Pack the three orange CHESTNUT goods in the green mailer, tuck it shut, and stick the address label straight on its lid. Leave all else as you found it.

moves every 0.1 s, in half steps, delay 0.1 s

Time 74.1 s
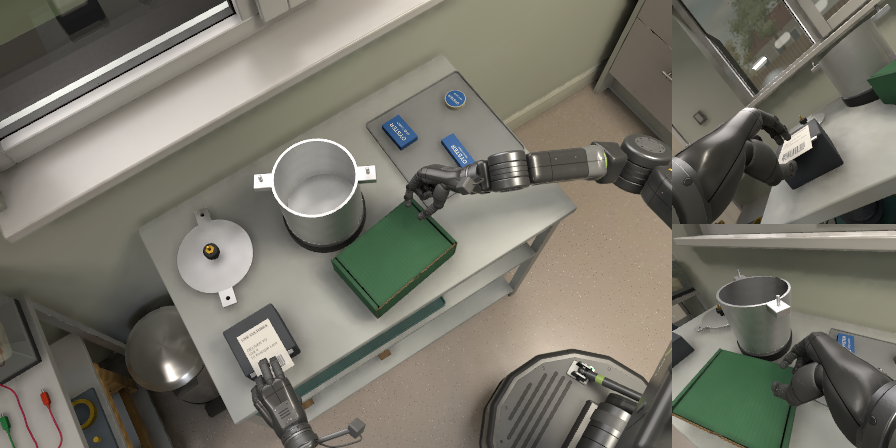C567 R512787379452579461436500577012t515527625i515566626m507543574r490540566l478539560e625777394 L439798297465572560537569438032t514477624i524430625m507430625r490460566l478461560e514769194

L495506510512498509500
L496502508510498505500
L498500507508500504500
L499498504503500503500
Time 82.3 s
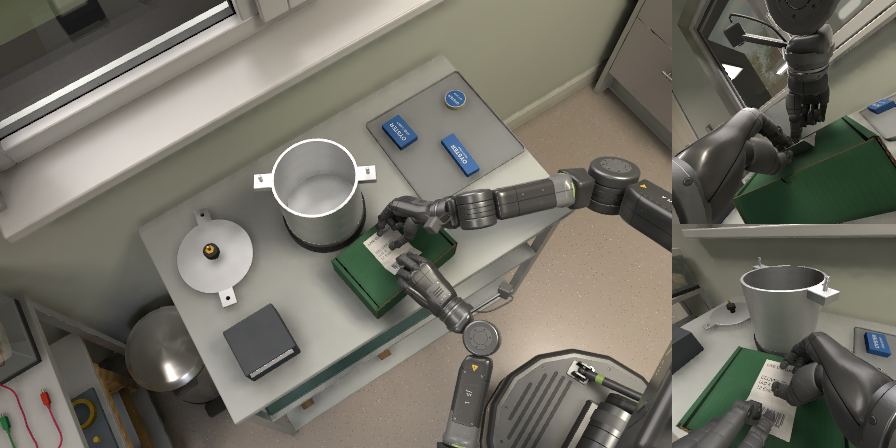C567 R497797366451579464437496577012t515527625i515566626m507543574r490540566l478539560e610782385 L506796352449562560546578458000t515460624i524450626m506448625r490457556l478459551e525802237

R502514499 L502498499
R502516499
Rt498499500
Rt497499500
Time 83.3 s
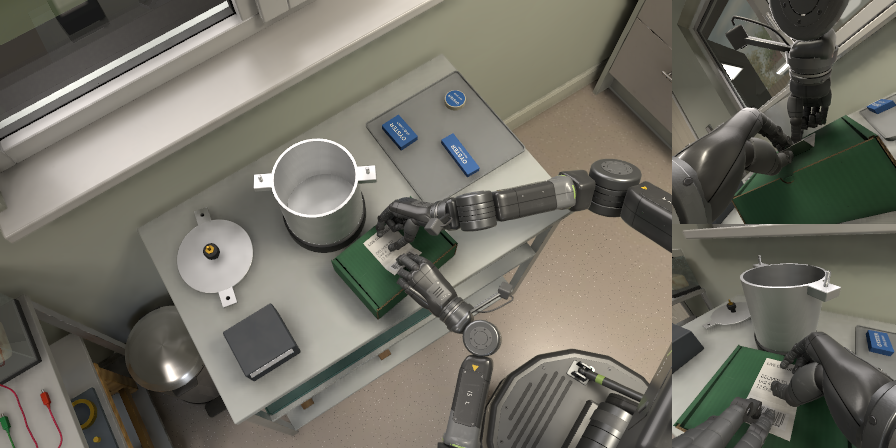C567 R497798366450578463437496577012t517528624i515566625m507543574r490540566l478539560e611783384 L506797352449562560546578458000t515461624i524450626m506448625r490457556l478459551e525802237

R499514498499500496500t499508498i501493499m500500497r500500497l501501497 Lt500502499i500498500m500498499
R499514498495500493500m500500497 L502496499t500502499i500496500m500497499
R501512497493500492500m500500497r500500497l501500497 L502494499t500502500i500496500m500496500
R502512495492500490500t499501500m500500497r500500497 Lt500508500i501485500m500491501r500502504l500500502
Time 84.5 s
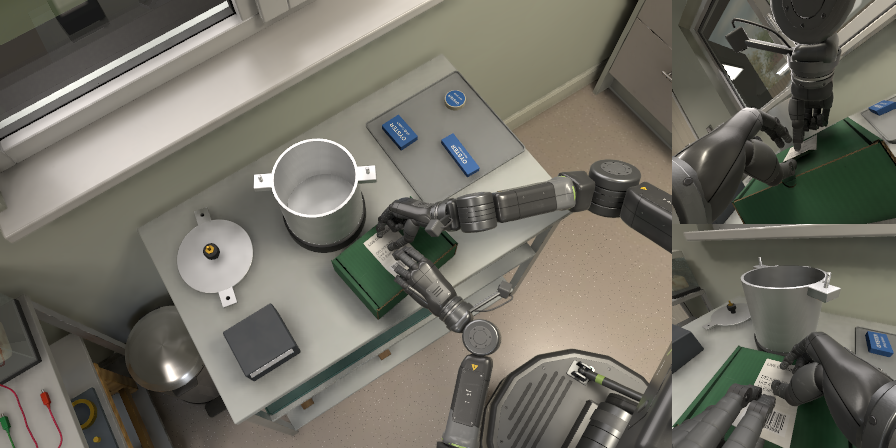C567 R497798366449578465437493577011t517529624i515566626m507543573r490540566l478539559e611783384 L506795353448561560546579458026t515476623i524435625m506435625r490459564l478460557e525801237

Ri499503500
Rt495496500i499501500 Lt501503501l501500501
Rt495496501 Lt501502501
R501512497t494496501i500499500
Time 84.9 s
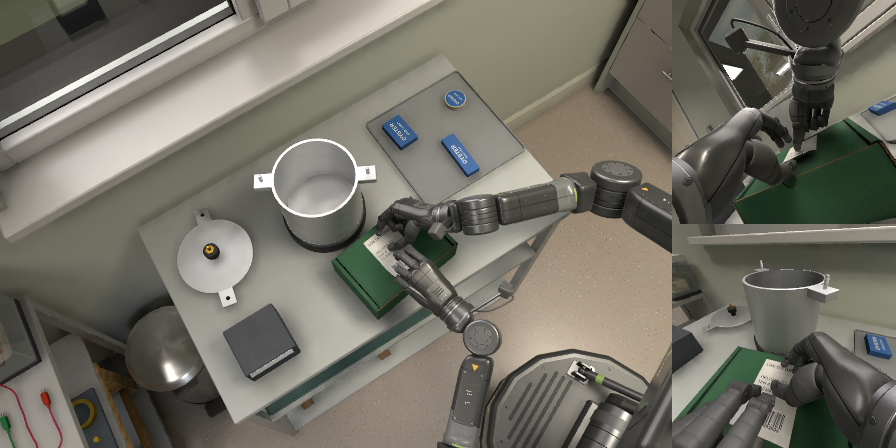C567 R497798366447578466437490577014t518528624i514570626m506544575r490540566l478539559e612784384 L506795352449561560546579458026t515476624i524435625m506435625r490460566l479460559e525801237

hold
Rt493495501i500498499 L501500497t501502501
Ri500497499 L503500497
Rt492494501 L504498494t501502501
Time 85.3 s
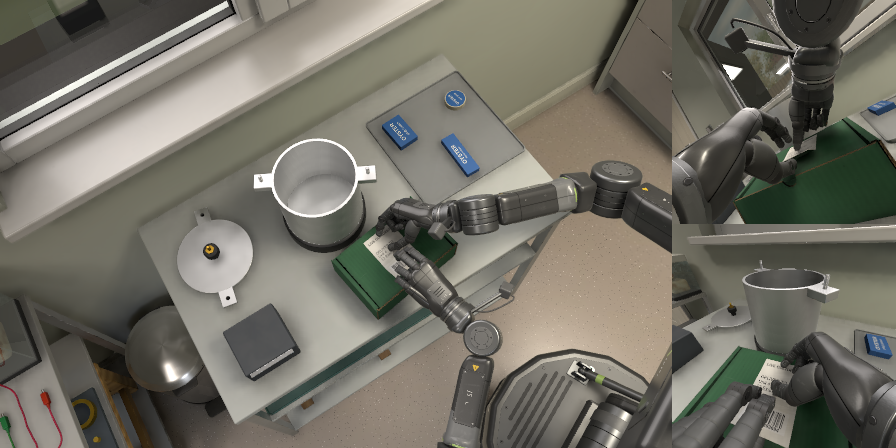C567 R497798366447578466437491577012t517529624i515568626m506544575r490540566l478539559e612784384 L507795352449562560546578458025t515475624i524435625m506435625r490459566l479460559e525801237

L504496494
Rt491494501i500499500 L506494492
L507494489
Rt491493501 L509492488t499499499
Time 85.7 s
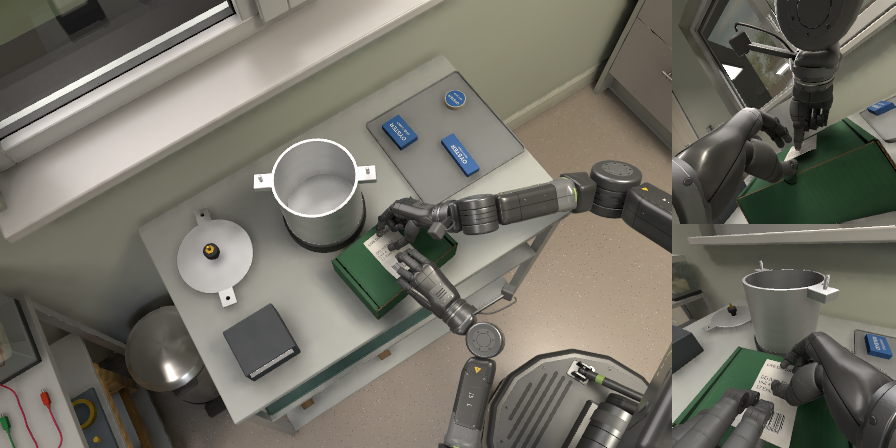C567 R497798366447578466437491577012t517529624i515567625m506544575r490540566l478539559e612784384 L508795351449562560546578458026t516476625i524435625m506435625r490459566l479460559e525801236

L510492488t499497499
Rt490493500 L510492488t499495499
Rt490492500 L512492485
L510492486t500498500
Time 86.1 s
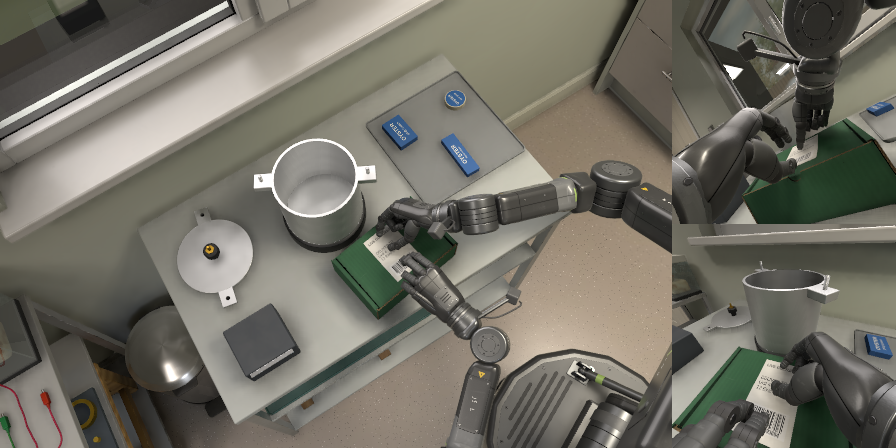C567 R496798366447578466437491577012t516529624i515567625m506544575r490540566l478539559e612784384 L510793349449562560546578458023t515473624i524435625m506435625r490459566l479460559e525802235

L510492488
Rt490492501 L509492490
L506494494
Rt489492501
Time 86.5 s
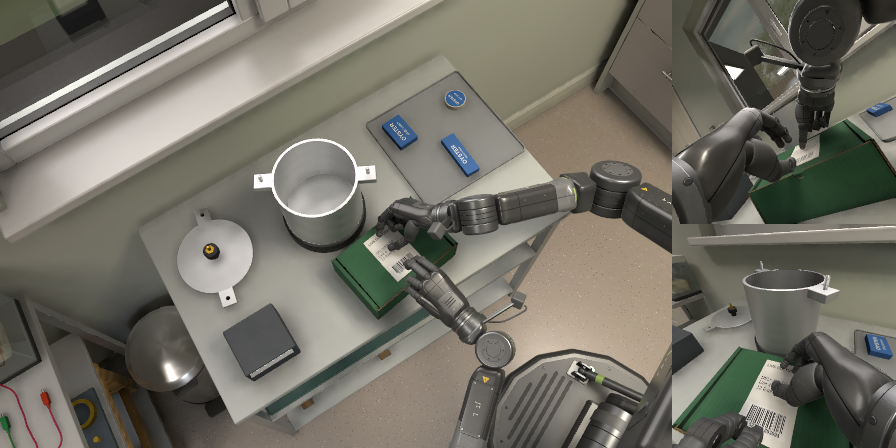C567 R496798366447578466437491577012t516528624i515567625m506544575r490540566l478539559e612784384 L512792346449562560546578458022t515472624i524435625m506435625r490460566l479460559e525802233

L501498497
Rt489491500
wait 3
Rt489491500
Rt489490500 L503500501
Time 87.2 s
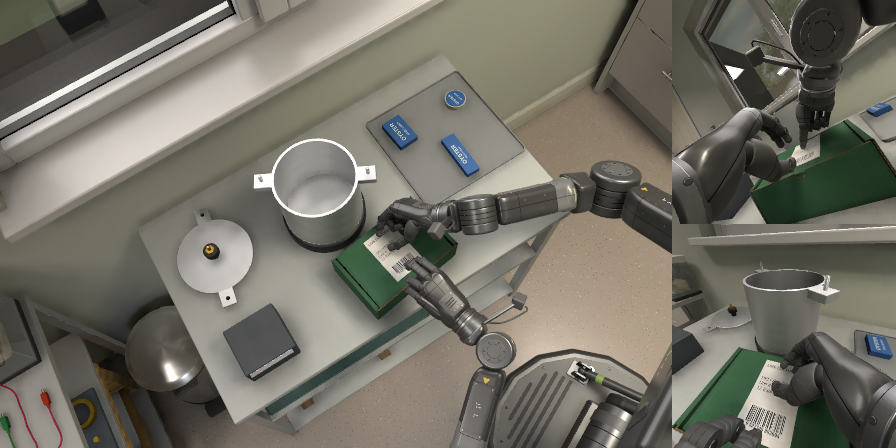C567 R496798366447578466437491577012t516528624i515567625m506544575r490540566l478539559e611784384 L512792346449562560546578458022t515472624i524435625m506435625r490460566l479460559e525802233

hold
hold
hold
R504510499t488490500 L499496496501502496500
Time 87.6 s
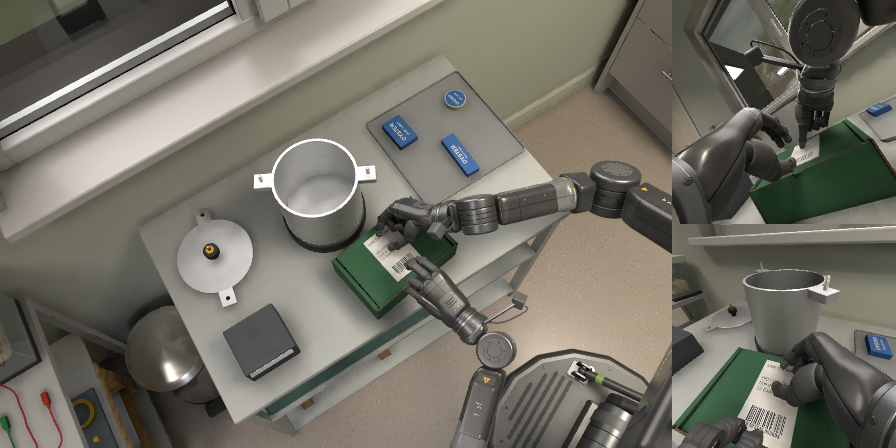C567 R496798366447578466437491577013t516528624i515567625m506544575r490540566l478539559e611784384 L512792346449562560546578458022t515472624i524435625m506435625r490460566l479460559e526802233

R505504496 L495492491499504492500e486486490
R511496490501500496500e500492506 L490488484498506488500e478478480
R517490483498500494500 L486486479496510482500e473472472
R525490474493498492500t493493500 L482484474496514478500e469464462
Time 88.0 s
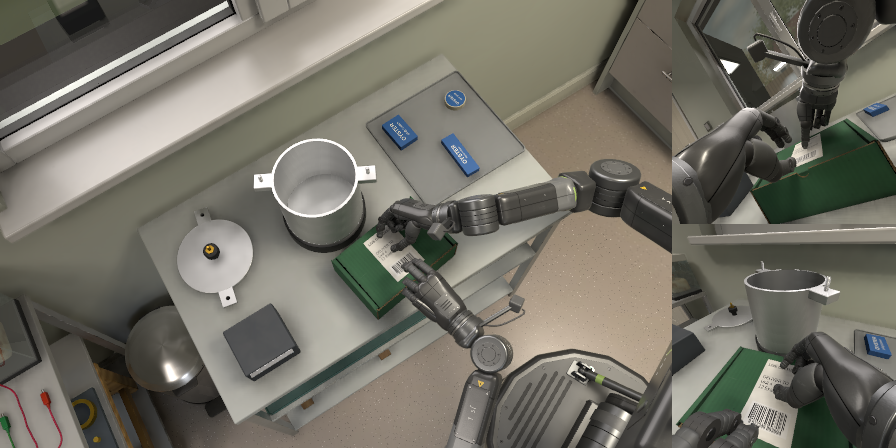C567 R497797365448579466437492577017t509524624i515567625m506544575r490540566l478539559e611783384 L510791344455566560549575456022t515472624i524435625m506435625r490460566l479460559e523800231

R528494466490498491500 L479480471497514474500e467456456
R528502466491498493500t502501501 L479482471496516472500
R524512472492500494500t509507500 L479482476496516472500
R515520484494500496500t510508500 L478490487496516472500
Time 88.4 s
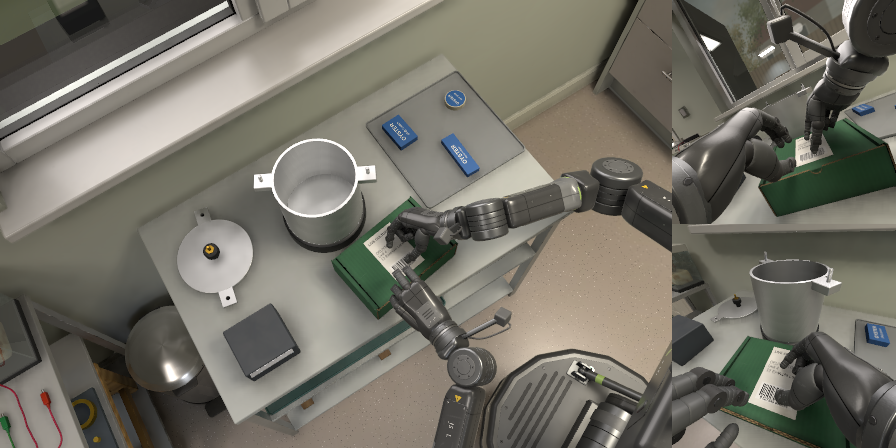C567 R502796359453579461436499577022t505519624i515567625m506544575r490540566l478539559e612783385 L507789340472573562556565449022t515472624i524435625m506435625r490460566l479460559e517792223

R507520491t507507499 L476496498496516470500
R503516497503500501500t504504500 L474504509496516470500
R503516497508500504500 L472508516496516472500
R502514495511500507500 L472510523496516472500
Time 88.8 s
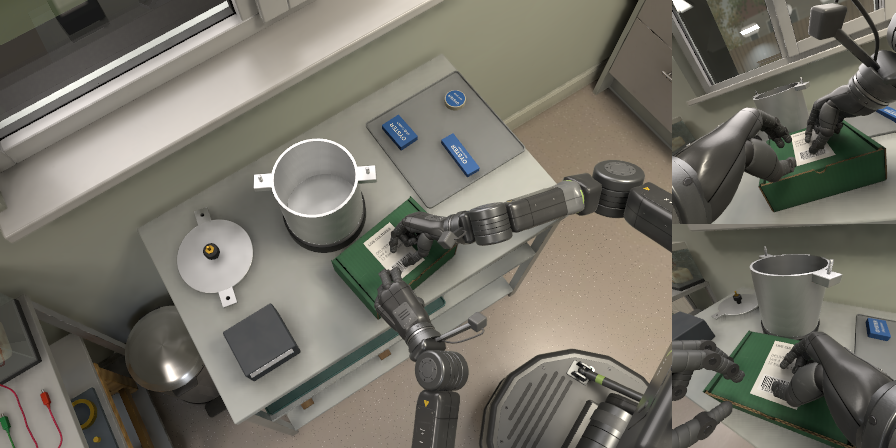C567 R504798357452578461436500577012t516528624i515566625m506544575r490540566l478539559e613785385 L502788339497579561562549439022t515472624i524435625m506435625r490460566l479460559e512783218

R502512495512500509500 L473510525496516472500
R503506497511500507500t498500500 L473512527496516472500
R504498499508500506500t497499500 L475512526496514472500
R508490504t496498500 L482512528496512476500
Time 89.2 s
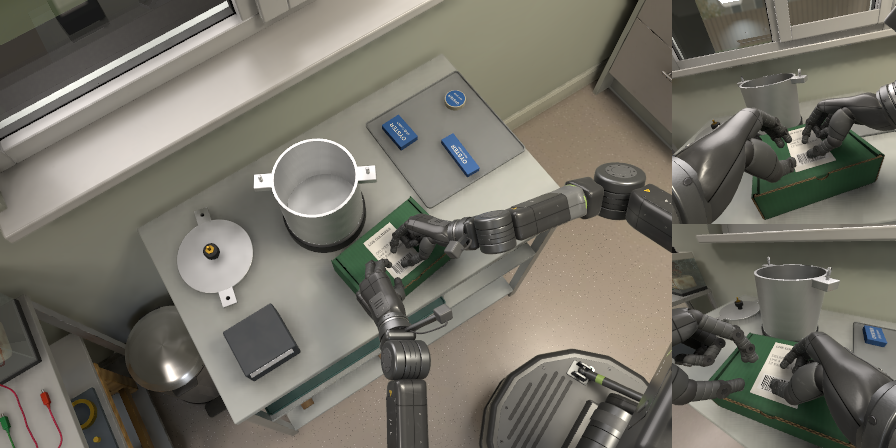C567 R504799357448578467436490577011t519530624i515567625m506544575r490540566l478539559e615786384 L497791345520579558563534431022t515472624i524435625m506435625r490460566l479460559e508776221

R514484510t495498500 L494514530497512480500e489480534
R521486516t497498500 L506518528499508485500
R521494516t499499500 L512520521499504492500
R517508511t501499500 L513522512499502496500
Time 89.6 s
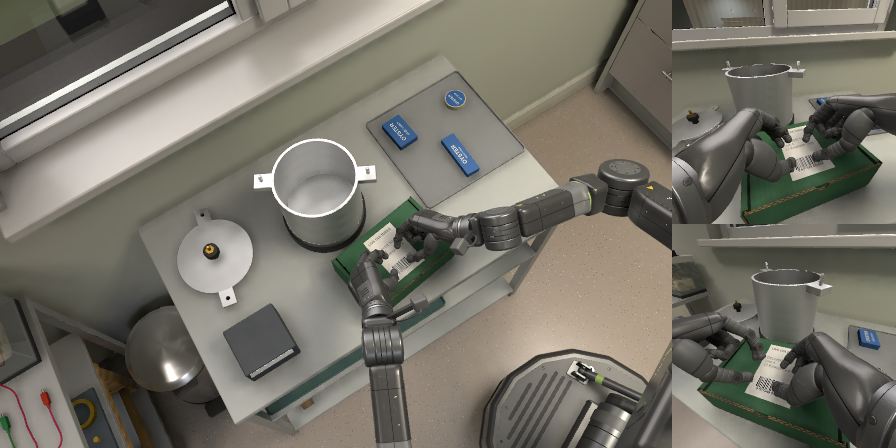C567 R506797359447578468437489577013t514528624i515567625m506544575r490540566l478539559e617786386 L497795350534577554562525426022t515472624i524435625m506435625r490460566l479460559e505772228

R511514507 L511522507
R505514502499500498500 L506518504497500497500
R501514502496500495500 L503514501494500496500
R499514503490500491500t497499500e495492504 L501514502491500493500
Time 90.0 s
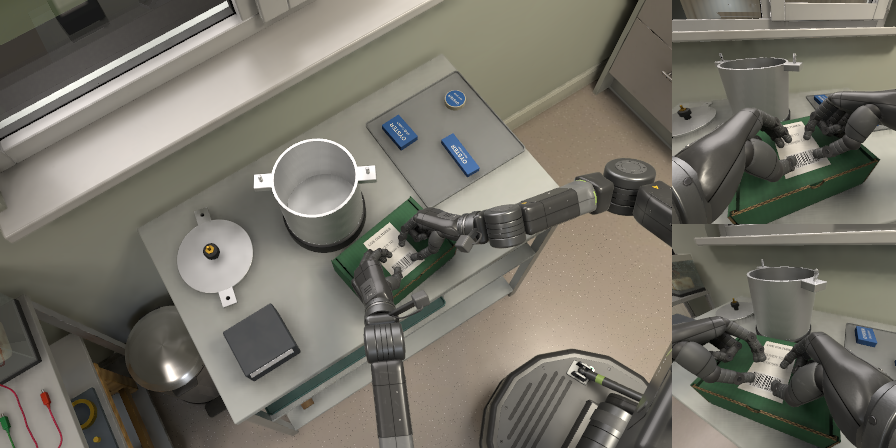C567 R508798360447578467437490577012t517528624i515567625m506544575r490540566l478539559e620787386 L498798352536577553562522425021t516470624i524435625m506435625r490460566l479460559e506774230

R499514503490500489500t497498501 L499514503488500491500
R499510503490500489500t496498501 L499510504488500490500t497503501
R498508501490500489500 L501508502488500491500
R495500504t496499500 L499500504
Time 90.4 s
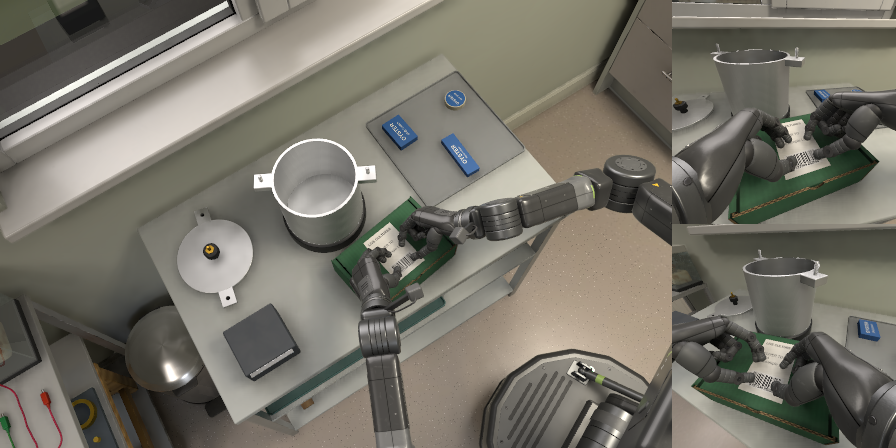C567 R508799361452579461436499577013t516527625i516566625m506544575r490540566l478539559e619785387 L498798352541578548563514424021t516471624i524435625m507436624r490460566l479460559e505772233

R493492509499500498500 L494492508497500499500t498502500m500498502
R485484518506500504500 L485484518504500505500t498501500
R479480525509500507500i499502501 L480480526509500507500t499500500m500497502
R478488527512500509500t502501500 L479488529510500509500t501499499m500499500
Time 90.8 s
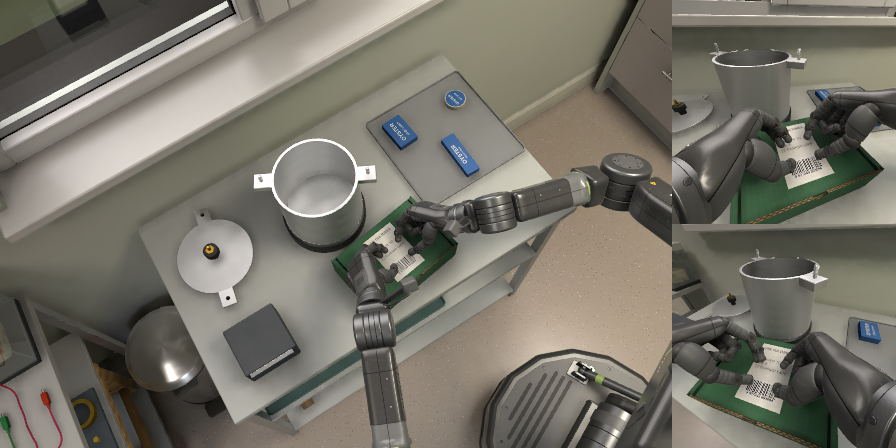C567 R506798363453579461436500577014t513527625i515566625m506544575r490540566l478539559e617783388 L496797354541578547563513424024t514473625i524435625m507435626r490460566l479460559e505771235

R479502525510500509500i500499500 L481504524510500509500t501499500m500500499
R486514515506500506500i500499500 L486514515t501499500m500501499
R494516506 L494516506
R499512503497500499500 L499512503497498499500
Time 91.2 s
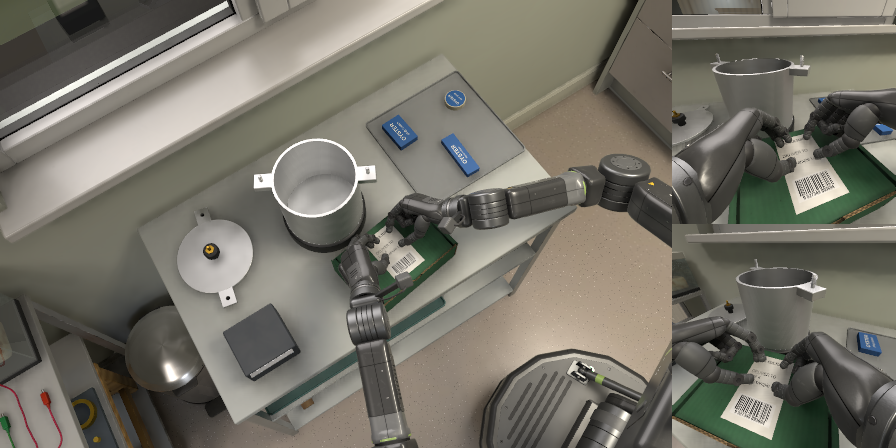C567 R502798368448579466436491577013t515527625i515567626m506544575r490540566l478539559e616783387 L492797360537577552562521425023t515472625i524435625m506434625r490460566l479460559e506772239

R501516502494500494500 L500514500494498496500
R499516503490500491500 L499516503490500491500
R496514501490500489500t497499500 L499514504488500490500t497501500
R498512501489500487500 L501510502486500490500t497501500e495484517
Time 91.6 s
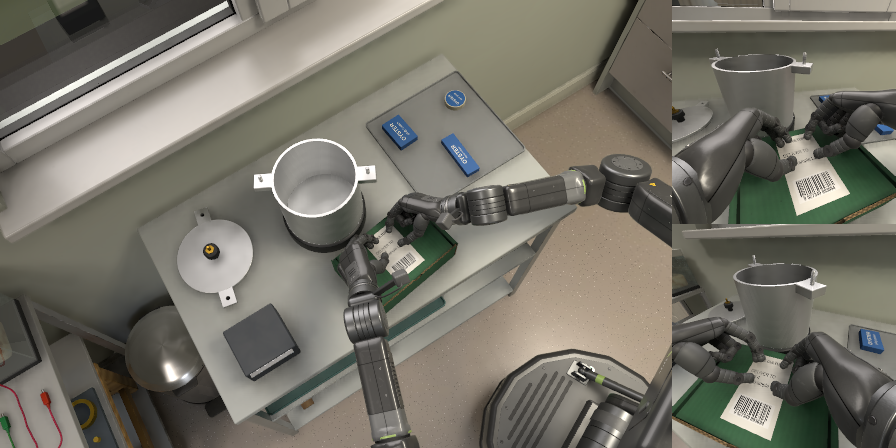C567 R502798369451578463436496577013t516527625i515566626m506544575r490540566l478539559e616783387 L491798360540577550563516424022t517471624i524435625m507435624r490460566l479460559e506772241

R501506497490500489500i500501500e491488503 L502504499488500491500
R506494500i499502500 L498492494t498500500m499499502
R512480504t501500500 L492478490
R519464512 L486464484t501500500
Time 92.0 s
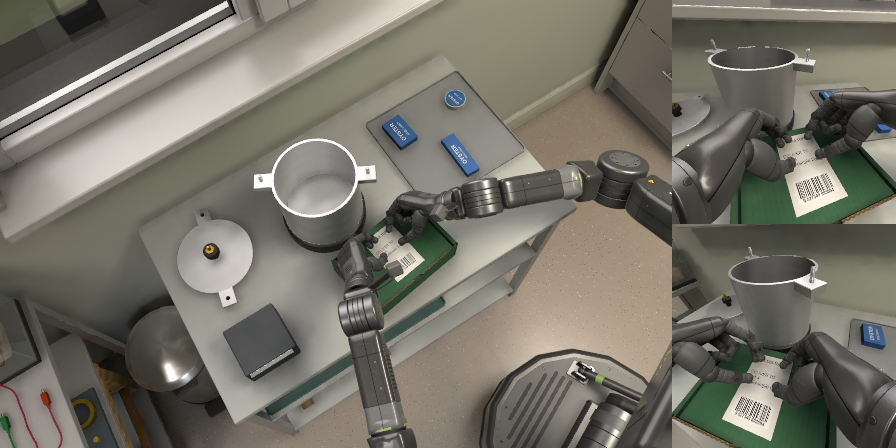C567 R502798369455579458436504577013t514527624i515566626m506544575r490540566l478539559e614781388 L491797360543578545564509423022t514472624i524435625m506435625r490460566l479460559e505769244

R522456513 L485456482
R522464513 L487464481
R516478509 L489476487m500500499
R508490506 L493490492
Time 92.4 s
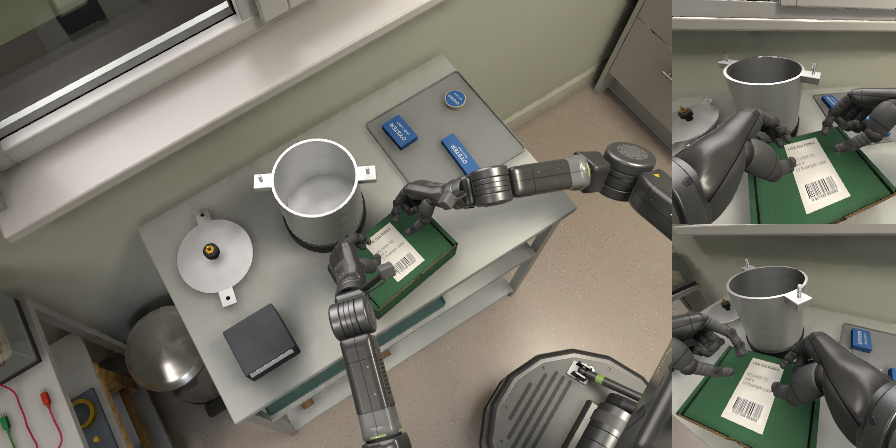C567 R506791372455579458436504577013t515527624i515566626m506544575r490540566l478539559e617778390 L487790357543578545564509424022t515472624i524435625m506434626r490460566l479460559e504766241

hold
hold
hold
R509492501t500498500i500502500 L501492491t500503500i500496500m500497500
R518484502t500492500i500508500 L498484484498500501500t500509500i500491500m500491500
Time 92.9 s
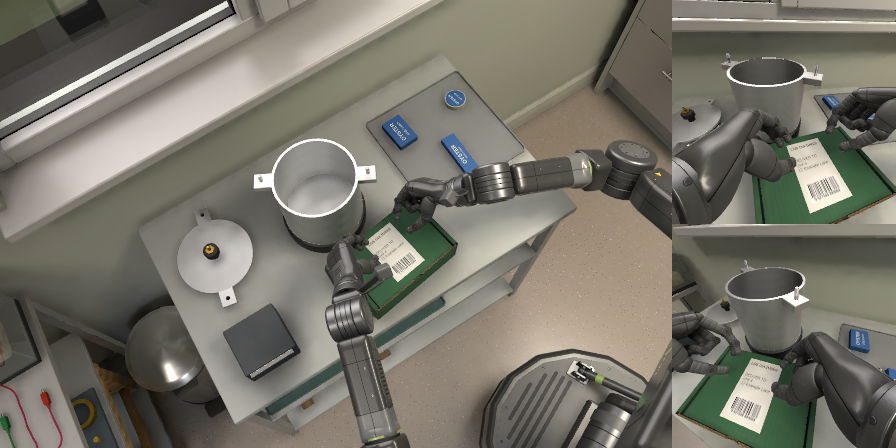C567 R506790373455579458436504577013t515527624i515566626m506544575r490540566l478539559e618777391 L486789356543578545564509423022t515472624i524435625m506434625r490460566l479460559e504765241

R531472504t500487500i500513500 L494472470t500514500i500486500m500486500
R544464503t500485500i500516500 L491464458t500516500i500484500m500484500
R558456507i500511500 L486456443
R564450507e546474526 L484450438
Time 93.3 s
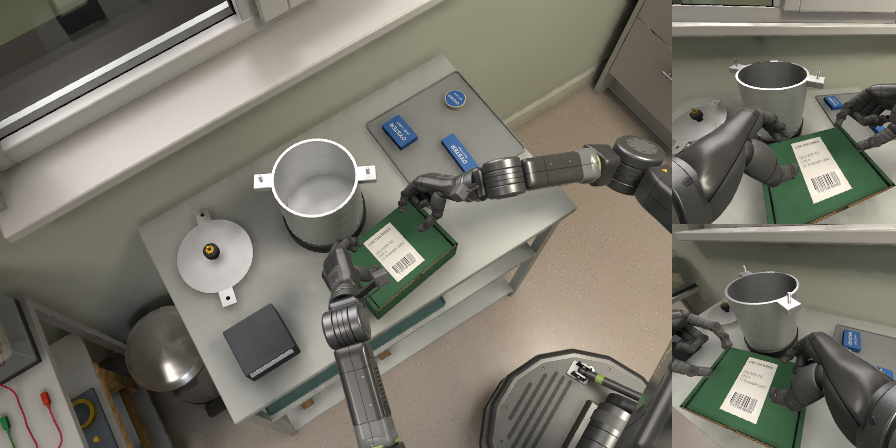C567 R510786373455579458436504577028t515518625i515576626m506544575r490540566l478539559e622776393 L485786352543579544564508424044t515482625i524424625m506424625r490460566l479460559e503764236

R560452508 L485450442
R551458507t500499500 L489458451e497478463
R536470506 L492470465
R525480504 L494480477
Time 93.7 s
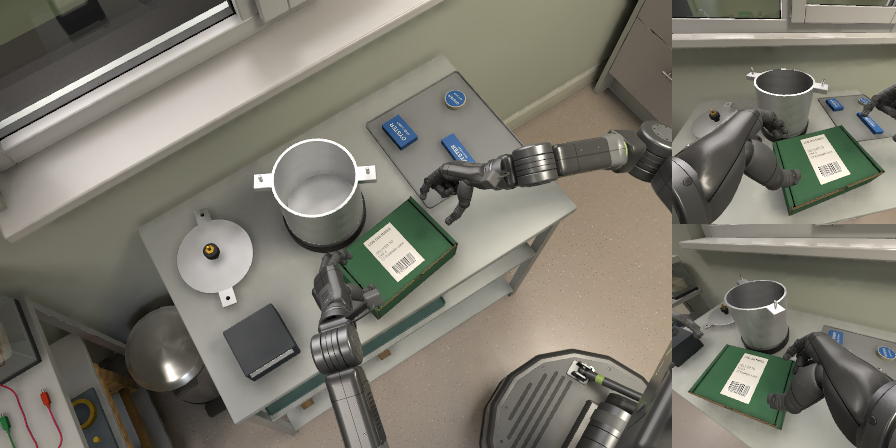C567 R524776375455579459436504577040t515510625i515584626m506544575r490540566l478539559e631771398 L482776339543579544564508424060t515490624i524416625m506415625r490460566l479460559e502760227

L498488488
R504494499
R502498499
R502498499
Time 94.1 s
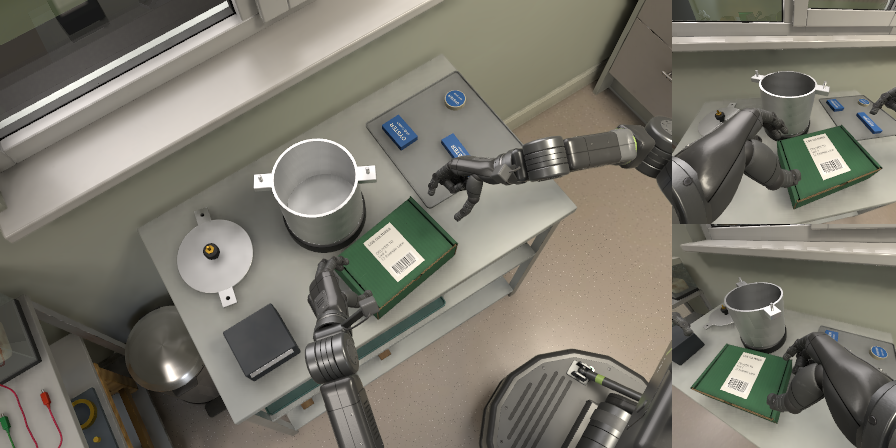C567 R527774376455579458436504577040t515509625i515584626m506544575r490540566l478539559e633770399 L480773336543579544564508423060t515490624i524416625m506415625r490460566l479460559e502758225

hold
hold
hold
hold
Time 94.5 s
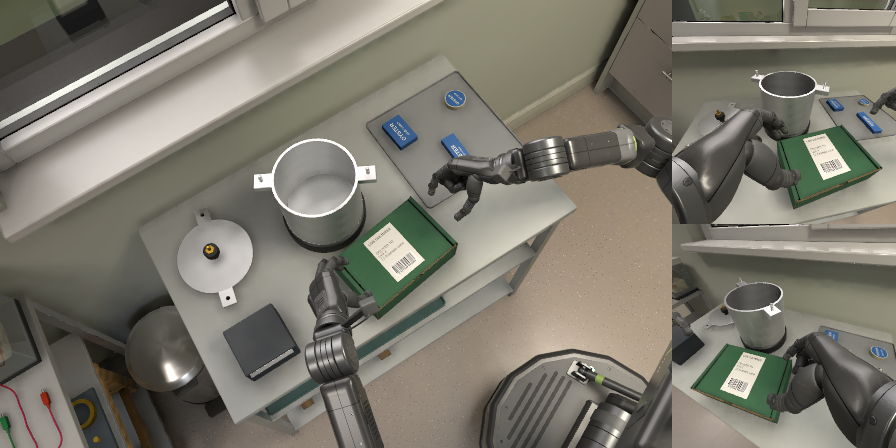C567 R527774376455579458436504577040t515509625i515584626m506544575r490540566l478539559e633770399 L480773336543579544564508423060t515491624i524416625m506415625r490460566l479460559e502758225

hold
hold
hold
hold
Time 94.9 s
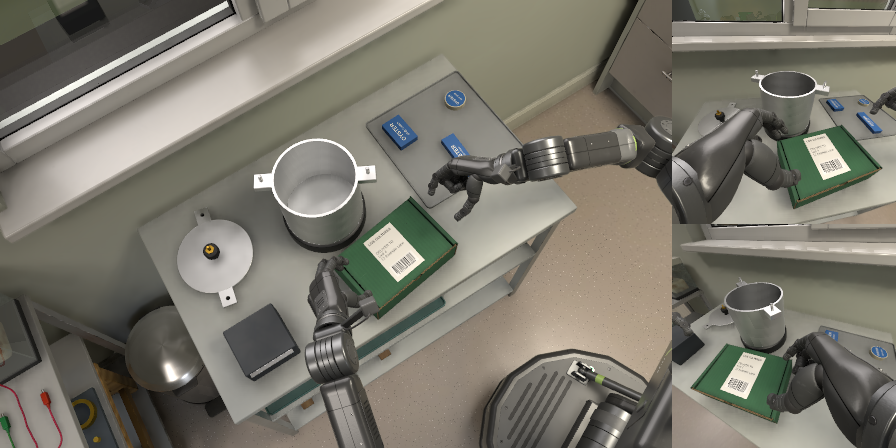C567 R527774376455579458436504577040t515509625i515584626m506544575r490540566l478539559e633770399 L480773336543579544564508423060t515491624i524416625m506415625r490460566l479460559e502758225

done
